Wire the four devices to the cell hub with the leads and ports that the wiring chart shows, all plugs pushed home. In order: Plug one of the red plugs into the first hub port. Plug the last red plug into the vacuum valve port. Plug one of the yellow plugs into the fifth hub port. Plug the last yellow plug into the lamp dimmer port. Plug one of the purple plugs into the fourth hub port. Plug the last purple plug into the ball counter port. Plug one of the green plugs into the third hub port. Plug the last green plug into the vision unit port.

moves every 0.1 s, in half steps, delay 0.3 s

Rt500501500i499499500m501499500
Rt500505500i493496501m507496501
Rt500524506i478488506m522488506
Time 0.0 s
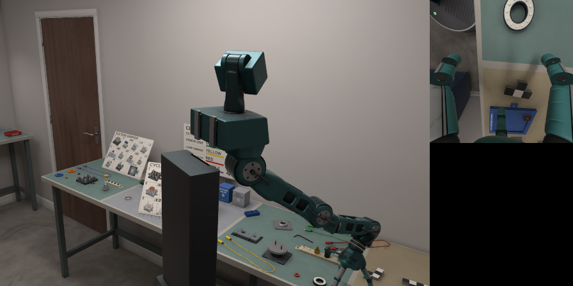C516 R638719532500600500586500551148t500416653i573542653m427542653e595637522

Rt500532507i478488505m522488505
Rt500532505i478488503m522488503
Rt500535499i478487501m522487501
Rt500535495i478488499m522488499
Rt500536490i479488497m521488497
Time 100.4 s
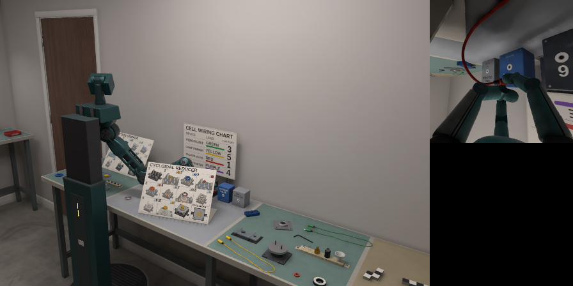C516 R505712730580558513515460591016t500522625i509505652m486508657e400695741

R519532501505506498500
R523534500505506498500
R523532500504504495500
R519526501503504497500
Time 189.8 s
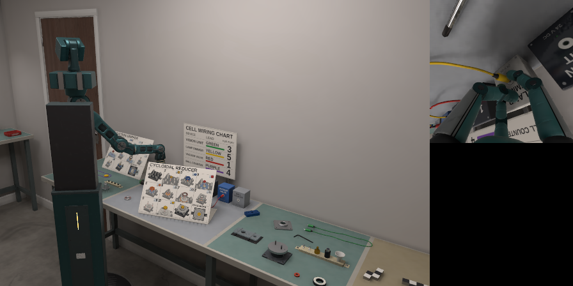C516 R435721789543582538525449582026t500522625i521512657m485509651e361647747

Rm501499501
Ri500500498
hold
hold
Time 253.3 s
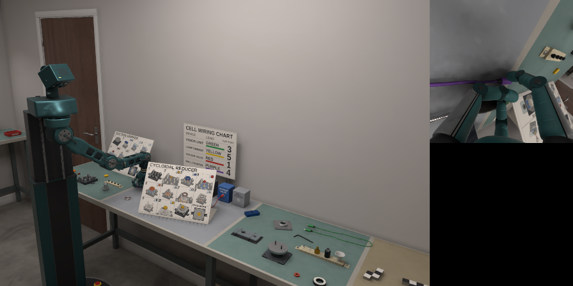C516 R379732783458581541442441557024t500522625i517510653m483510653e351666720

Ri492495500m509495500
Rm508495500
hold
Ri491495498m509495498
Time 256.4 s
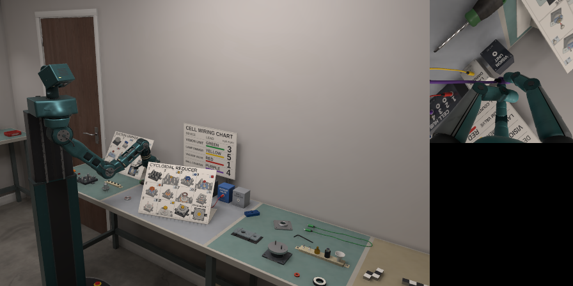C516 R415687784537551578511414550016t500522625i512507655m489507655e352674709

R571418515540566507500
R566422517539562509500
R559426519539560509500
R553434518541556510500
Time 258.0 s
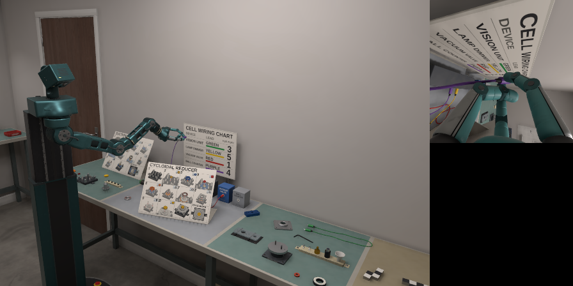C516 R451646791595525518531423444016t500522625i512507655m489507655e361646726

hold
hold
hold
hold
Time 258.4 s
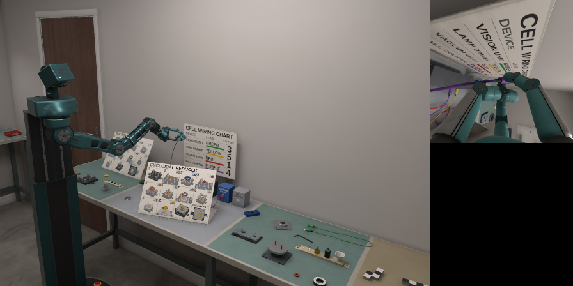C516 R451647791595525518531423444016t500522625i512507655m489507655e361646726

hold
hold
hold
hold
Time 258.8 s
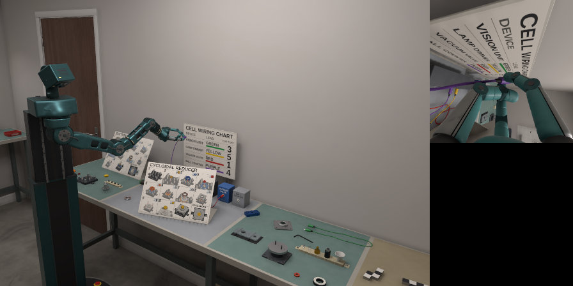C516 R451647791595525518531423444016t500522625i512507655m489507655e361646726

hold
hold
hold
hold
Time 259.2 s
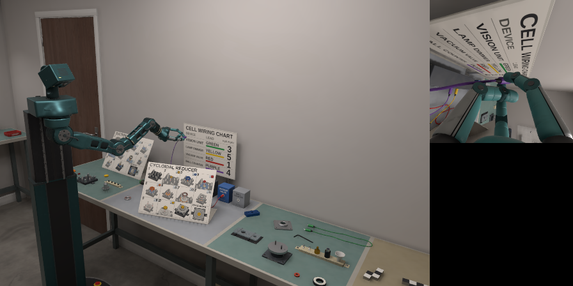C516 R451647791595525518531423444016t500522625i512507655m489507655e361646726

hold
B501500500
B506500501
B513500502
B521500505
B528500509
B536501513
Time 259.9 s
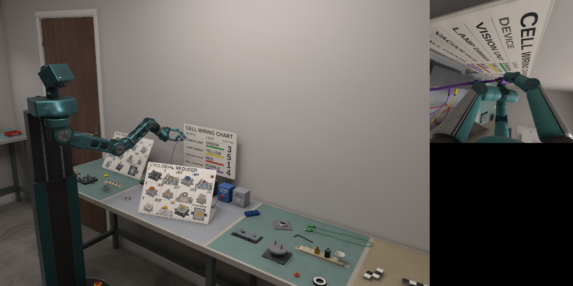C516 R453646789595525517530423444016t500522625i512507655m489507655e363646724

B543501515
B549502514
B554502514
B559502513
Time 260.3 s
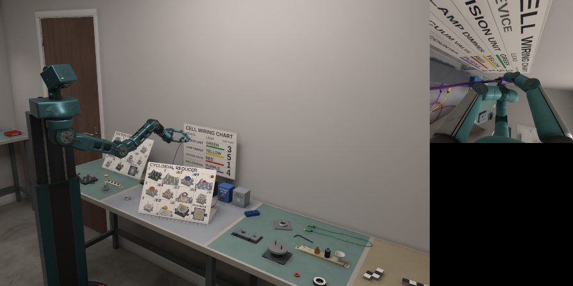C516 R462647779595525518531423444016t500522625i512507655m489507655e372646714

B564502511
B568502511
B571503511
B573503510
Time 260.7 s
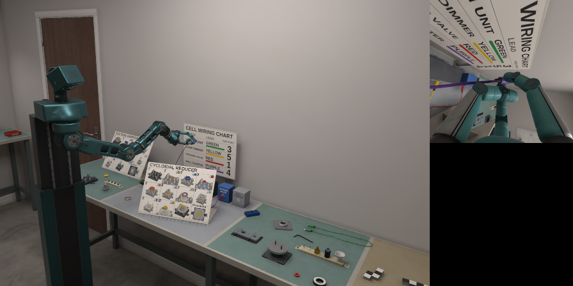C516 R473647767595525521532423445016t500522625i512507655m489507655e388646698

B574502508
B574502506
B573502507
B572502506
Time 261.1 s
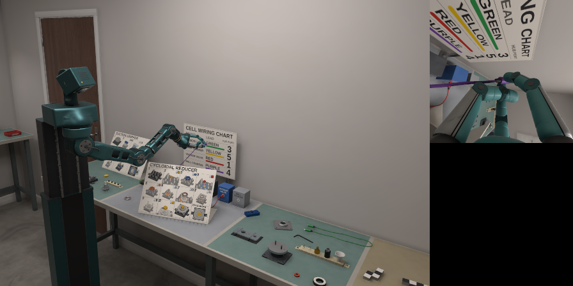C516 R491647751594525524534423446016t500522625i512507655m489507655e408646678

B570502505
B567501505
B563501504
B558501505
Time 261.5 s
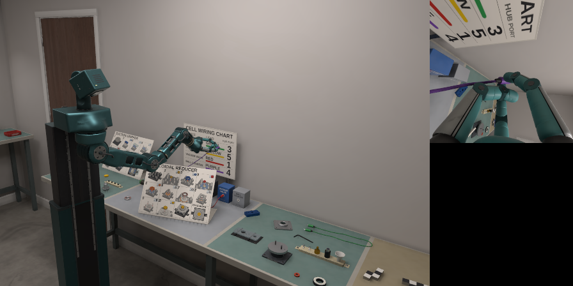C516 R510647733593525526536423447016t500522625i512507655m489507655e428646658

B553501505
B547501504
B541501503
B534501503
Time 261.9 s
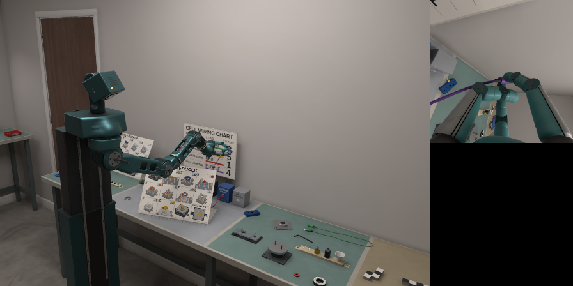C516 R527647718593525528537423447016t500522625i512507655m489507655e446646643

B527501501
B519501499
B511501498
hold
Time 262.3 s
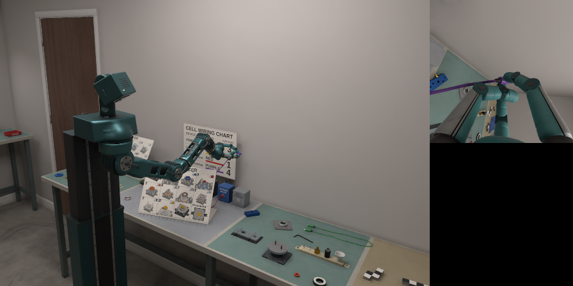C516 R538647708592525530538423448016t500522625i512507655m489507655e456646633

hold
hold
hold
hold
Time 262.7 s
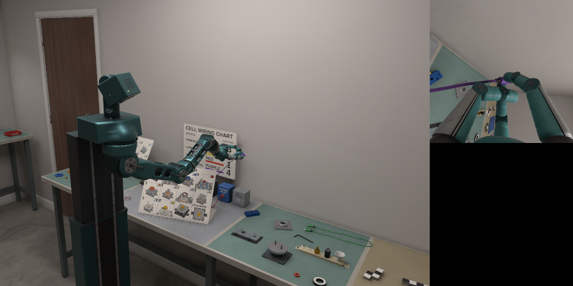C516 R541647705592525529537423448016t500522625i512507655m489507655e459646631

hold
hold
hold
hold
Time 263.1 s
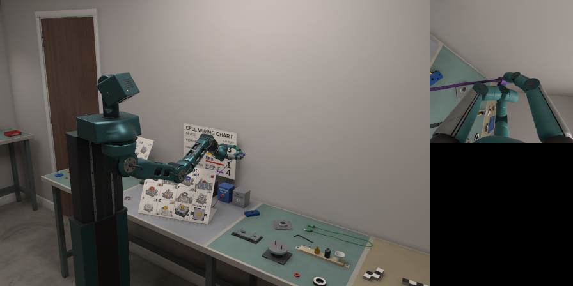C516 R541647706592525529537423448016t500522625i512507655m489507655e459646631

hold
B500500500
B502500502
B507500506
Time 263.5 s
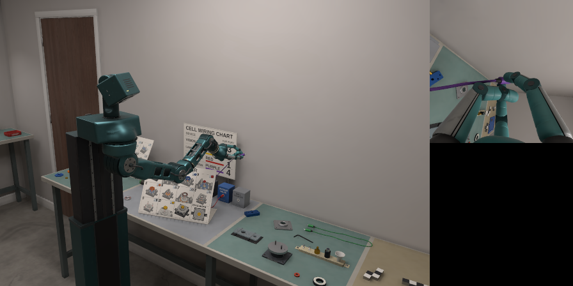C516 R540647706592525529537423448016t500522625i512507655m489507655e459646631

B514500511
B521500514
B528500517
B535500521
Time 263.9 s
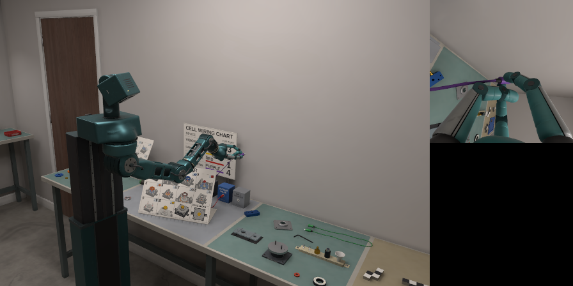C516 R539646708592525531538423449016t500522625i512507655m489507655e460646631

R503500499 B541500528
B546501534
R500500500 B551501539
B556501543
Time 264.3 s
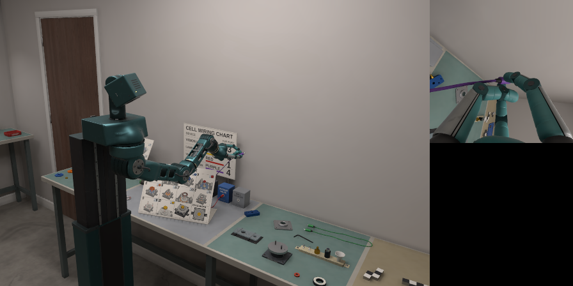C516 R540647709589525537542423452016t500522625i512507655m489507655e467646627

B560502548
R503500499 B564502553
B567503555
B570503558
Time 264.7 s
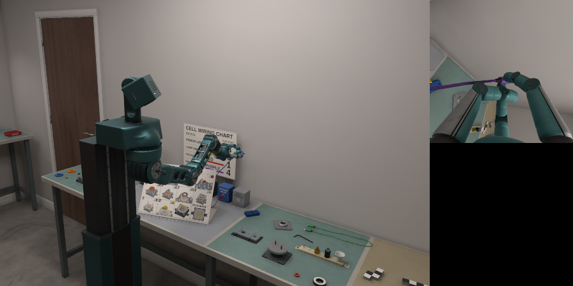C516 R541646712584525548547423457016t500522625i512507655m489507655e478646621

B573504560
B574504560
B574504561
B574504561
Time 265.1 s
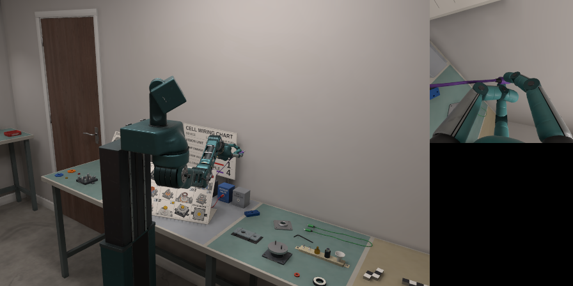C516 R540646717574525563555423467016t500522625i512507655m489507655e494646617

B574504561
B573504560
B571504558
B569504556
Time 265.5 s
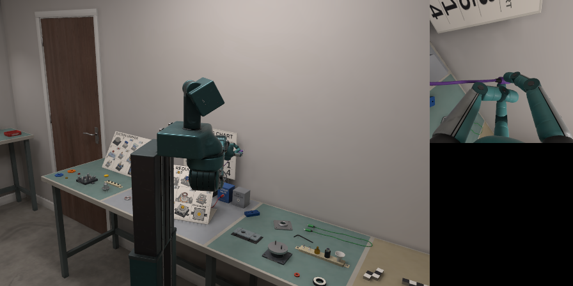C516 R539646721563525574559423476016t500522625i512507655m489507655e512646615

B566503553
B562503550
B558503547
B554503544
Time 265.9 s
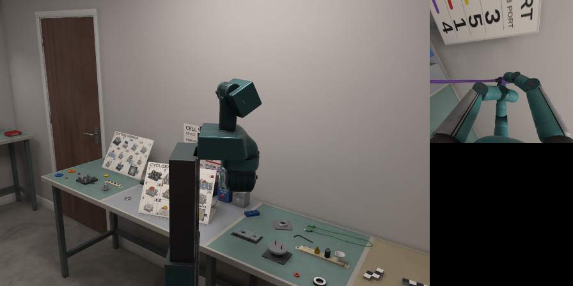C516 R537646726549525583563423486016t500522625i512507655m489507655e528646616

B549502539
B543502534
B536502529
R498500499 B530501524
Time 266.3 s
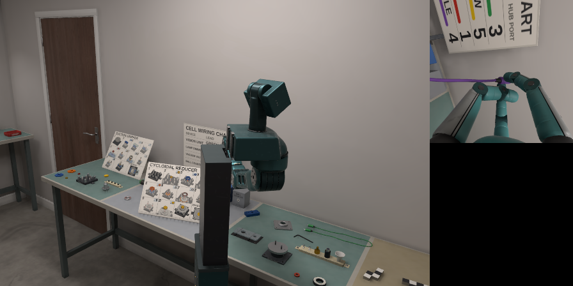C516 R535646729537525589564423495016t500522625i512507655m489507655e541646619

B524501517
R500500500 B518501512
B511501507
hold
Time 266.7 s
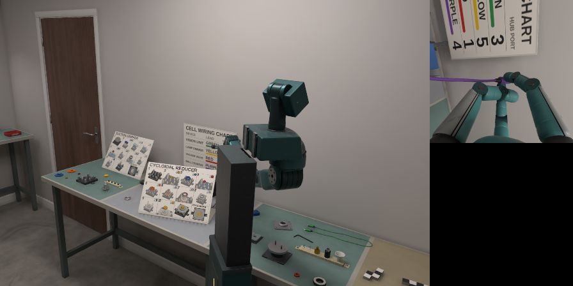C516 R533647731529525592564423500016t500522625i512507655m489507655e548646621

hold
R494498498
hold
hold
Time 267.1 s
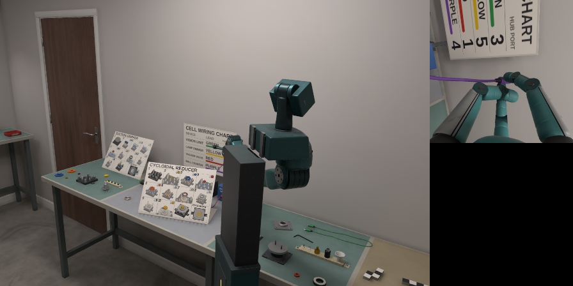C516 R535647732528525593564423501016t500522625i512507655m489507655e550646622

hold
hold
hold
hold
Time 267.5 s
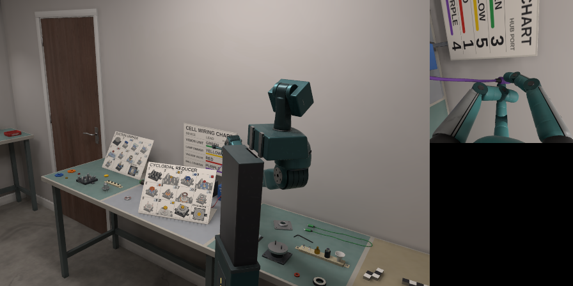C516 R534647731528525593564423502016t500522625i512507655m489507655e550646622

hold
hold
hold
R502508494498496506500
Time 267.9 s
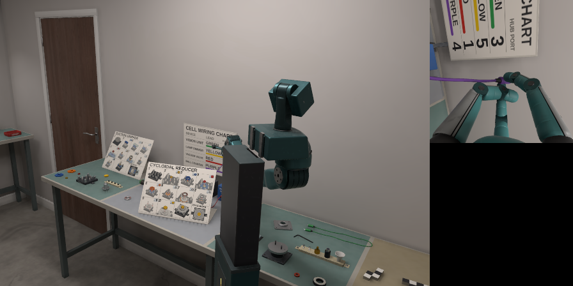C516 R534647731528525593564423502016t500522625i512507655m489507655e550646622

R504518489494494510500
R514530486492492514500
R524538483492490516500
R529548479491490518500
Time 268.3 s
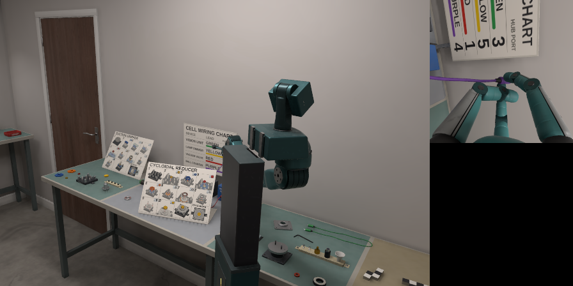C516 R534648730525528593567426505016t500522625i512507655m489507655e551648621

R529558475489488517500
R522574466487486517500
R516586459485484516500
R507600453483482515500
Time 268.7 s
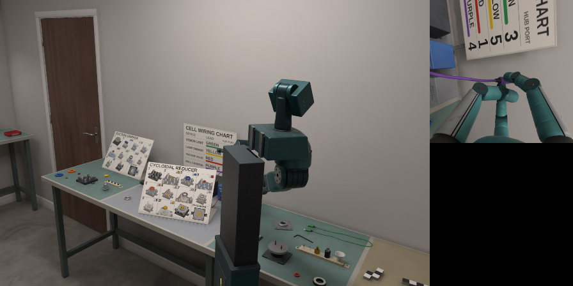C516 R539659726514536592575435515016t500522625i512507655m489507655e559657619

R502608449482482514500
R495614447482484512500
R491616445482486512500
R489618446483486511500
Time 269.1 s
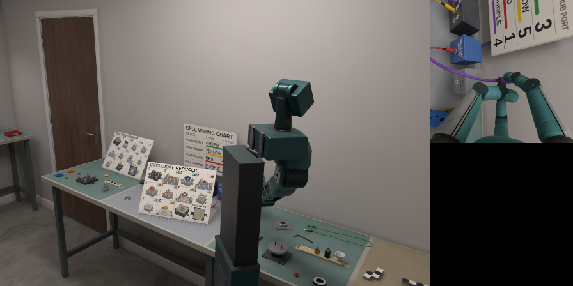C516 R540679716498548588579446531016t500522625i512507655m489507655e566668611

R488612453486488508500
R497598463490494505500
R507580475492498503500
R525548497499502502500
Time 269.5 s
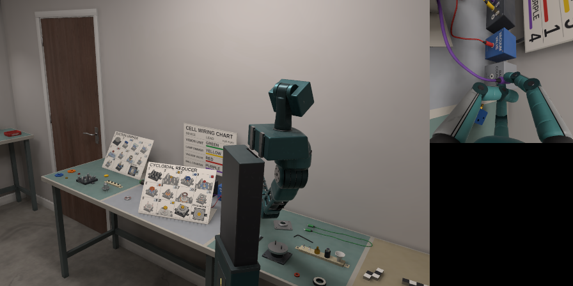C516 R538704705485557581578457544016t500522625i512507655m489507655e569678602

R537520514504506501500
R528504515
R512500507
R501498503500502500500
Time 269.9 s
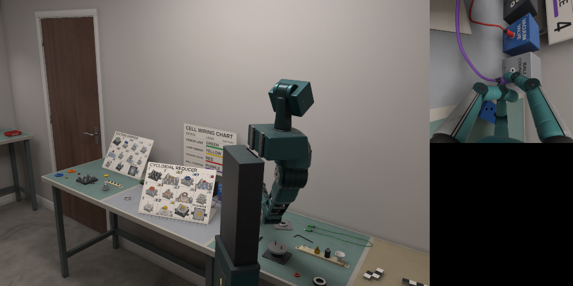C516 R542716703485558580580459544016t500522625i512507655m489507655e571680599

R498498499
hold
hold
hold
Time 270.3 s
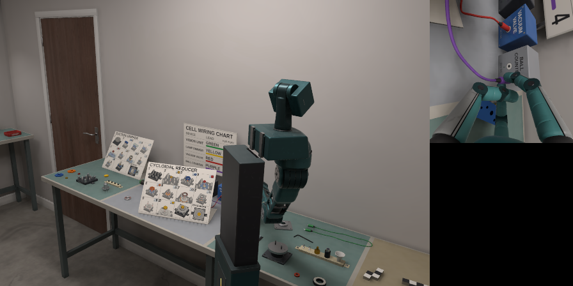C516 R543716704486558581581459543016t500522625i512507655m489507655e572680600

hold
R500500500
R499502502
R495504507
R490508515503500499500
R484514524
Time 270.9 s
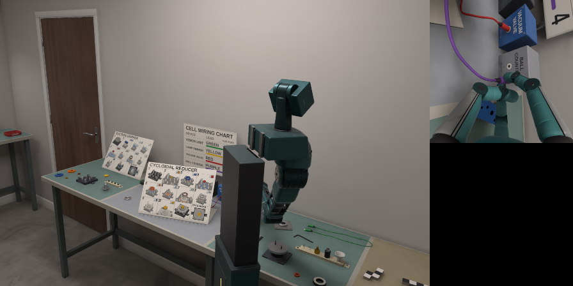C516 R543716704486558581580459543016t500522625i512507655m489507655e572680600

R483520528503498499500
R480520529503498499500
R484518524
R489512517501500498500
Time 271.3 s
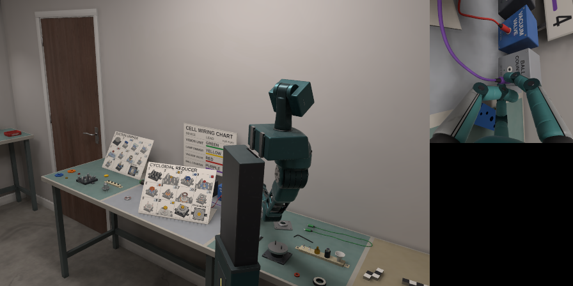C516 R541718708487556581580458542016t500522625i512507655m489507655e570676604

R496508511
R499504508
hold
hold
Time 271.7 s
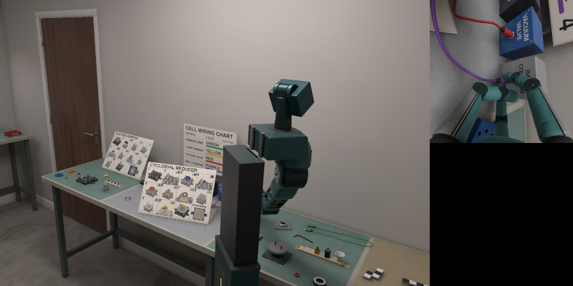C516 R538722713487556582579456542016t500522625i512507655m489507655e568672609

hold
hold
hold
hold
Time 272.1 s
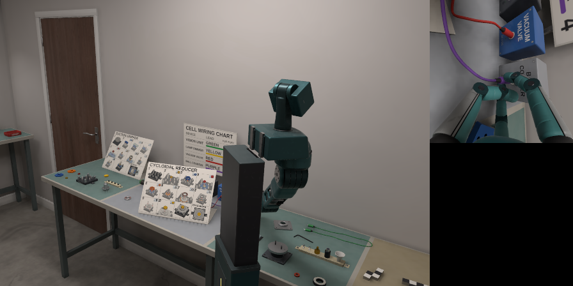C516 R538722714487556582579456542016t500522625i512507655m489507655e568671609

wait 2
R501500503
R504500506
R507498509
R507500509
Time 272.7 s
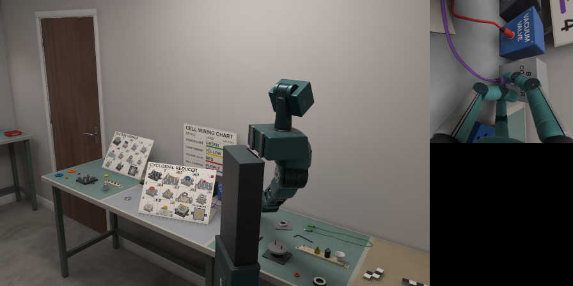C516 R538722714487556582579456543016t500522625i512507655m489507655e568671610

R508498512
R508498512
R509498510
hold
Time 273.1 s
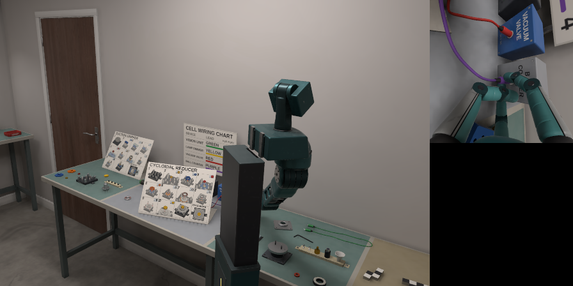C516 R539722715486556582579457543016t500522625i512507655m489506655e569668612

hold
Ri506504500m496502500
Ri510506500m493504500
Ri509505499m490506500
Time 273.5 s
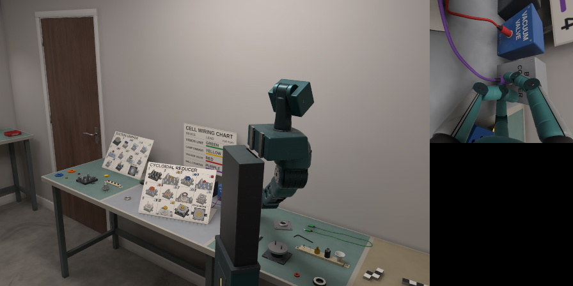C516 R539722715486556582579457543016t500522625i512507655m489506654e569668612

Ri508505500m491505501
Ri501501500m498501500
Ri498499499m502499499
hold
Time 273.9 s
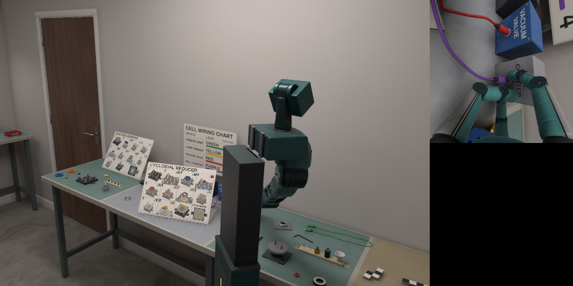C516 R541722717487556582579457542029t500522625i520512654m481511654e569667613

hold
Rm501499499
hold
hold
